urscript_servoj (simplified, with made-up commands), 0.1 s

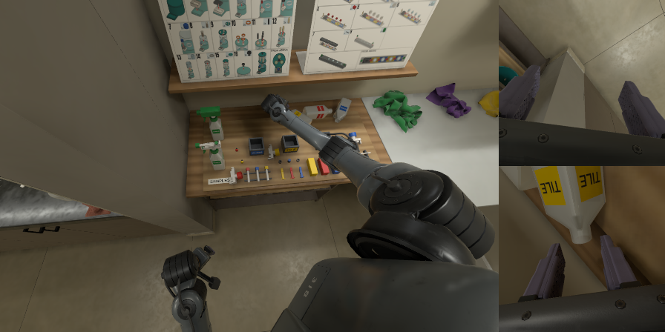R joints 21 38 -11 57 9 -73 -11, 503 -692 921, 0 -67 -74, 0 74 -67, 44. L joints -10 7 -31 120 3 -107 29, 310 90 938, 0 0 -100, 0 100 0, 94. Torso joints 564. Base. Head -50 65. Camera 199 -47 1675, 28 -33 -90, -77 -64 0
right: servoj([0.3689, 0.6629, -0.1989, 0.9909, 0.1558, -1.2696, -0.1869])
right: rq_move(135)
left: servoj([-0.1803, 0.1238, -0.5336, 2.0908, 0.0447, -1.8729, 0.5036])
left: rq_move(0)
set_torso([0.564])
set_base([0.000, 0.000, 0.0000])
set_head([-0.8723, 1.1264])

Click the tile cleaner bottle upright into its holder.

right: servoj([0.4085, 0.6519, -0.2103, 0.8856, 0.1458, -1.1945, -0.1847])
set_base([0.000, 0.000, 0.0001])
